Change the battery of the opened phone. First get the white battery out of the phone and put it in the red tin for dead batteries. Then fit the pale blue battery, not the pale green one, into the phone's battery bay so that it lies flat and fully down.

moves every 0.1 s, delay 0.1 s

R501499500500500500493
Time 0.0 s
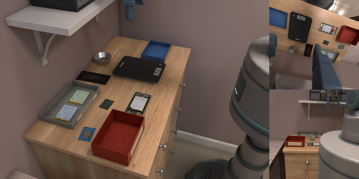C539 R500579445500600501466500406090e580468423

R505501496499495500500
R510504490498488500479
R517507482498480499500
R522511476497472498485
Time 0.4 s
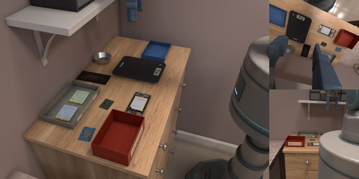C539 R503581441500600499482499402069e581466422

R522515472496466498500
R518517470495464498484
R511519470495464498500
R505521470495464497484
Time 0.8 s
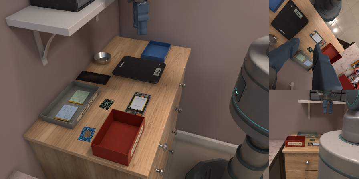C539 R510589428506600494534493406040e581466418

R498523470495463497500
R492525471495463498489
R489525472495465498500
R488523474495467498500
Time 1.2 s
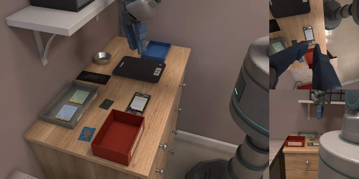C539 R507600415514599493577485438017e570474414

R489518479496472499500
R491513486497479499500
R495507493498488500500
hold
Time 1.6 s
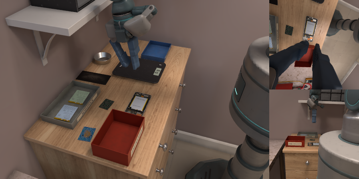C539 R503607408518598494592481466017e562480411

hold
hold
hold
R501499501500500500500
R502498501
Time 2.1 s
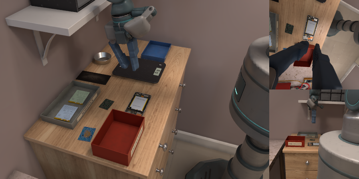C539 R503607409518598494592481467017e562480411

hold
hold
hold
hold
R501502501e498506501
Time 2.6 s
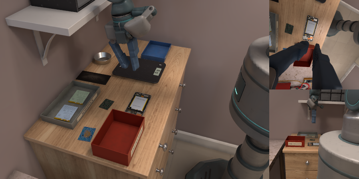C539 R503606409518598494592481467017e562480411

R501508501e498511501
R502514501e498518501
R502519500e498522500
R502524500e496525500
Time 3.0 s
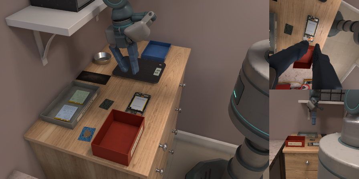C539 R503613409518598494592481467017e562486411

R501524500e496525501
R501523501e497524501
R501520501e498523501
R502519501e498523501
